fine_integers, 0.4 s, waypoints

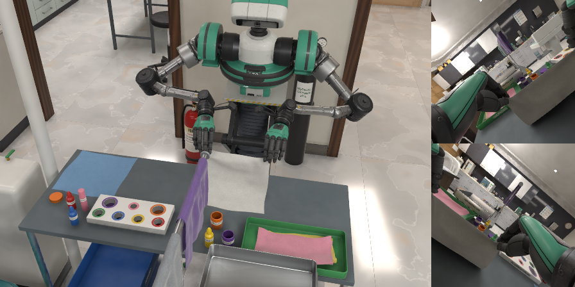R 530 -109 161, 56 10 -82, 81 14 57, 0, tips 13 37 126, 20 51 126, 4 49 126, -13 47 122, -28 48 109. L 530 106 160, 56 -9 -82, -81 14 -57, 0, tips 15 -42 125, 21 -51 126, 4 -48 126, -12 -47 121, -28 -49 109. Base. Camera 1763 155 1115, -79 -15 -59, -19 98 1
52985,-10917,16145,17270,20504,6448,0,1342,3737,12553,1998,5089,12574,419,4855,12633,-1270,4718,12179,-2768,4849,10944,53044,10642,16039,-17217,20476,-6370,0,1486,-4232,12456,2080,-5108,12585,369,-4765,12590,-1234,-4730,12143,-2795,-4877,10946,0,0,0

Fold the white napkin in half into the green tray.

56816,-10864,20635,17479,20781,6023,0,1698,5921,11700,1948,3758,12075,467,4216,12305,-1268,4693,12109,-2762,4846,10944,56855,10705,20563,-17419,20718,-6034,10,1696,-6100,11730,1969,-3880,12087,450,-4165,12285,-1231,-4796,12189,-2789,-4873,10946,-1,-8,0
